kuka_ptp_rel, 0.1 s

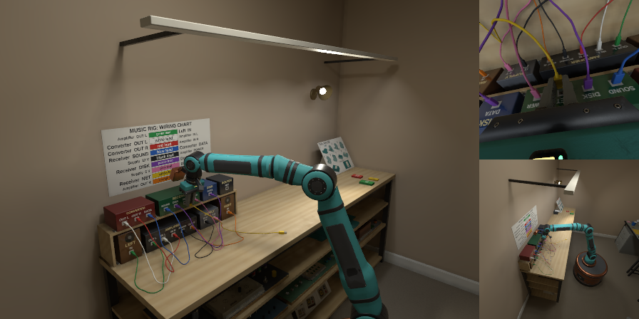R joints -11 17 74 -6 73 22, 878 140 190, 28 -5 -96, 16 99 0, 14. Camera -100 1122 733, 55 -80 -24, -82 -57 -1

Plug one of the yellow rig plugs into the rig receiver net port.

PTP_REL {A1 0.08, A2 0.34, A3 -0.48, A4 0.03, A5 0.13, A6 -0.10}
GRIP(0.0)
